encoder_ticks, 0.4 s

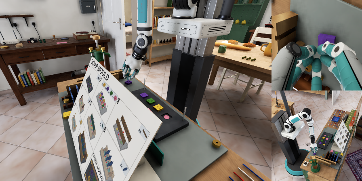R joints -10 47 134 -113 27 69, 428 -39 68, 22 -38 -90, 60 78 -18, 13, tips 0 -14 147, 14 -5 147, 8 12 147, -8 11 147, -13 -4 146. Torso joints 781. Base. Camera 782 674 441, -43 -74 -52, -86 50 0
1933,2586,3573,761,2351,2832,13,0,-14,147,14,-5,147,8,12,147,-8,11,147,-13,-4,146,781,0,0,2048

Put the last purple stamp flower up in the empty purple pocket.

1972,2546,3580,793,2283,2832,33,0,-26,147,25,-8,147,15,21,147,-15,21,147,-25,-9,146,781,0,0,2048
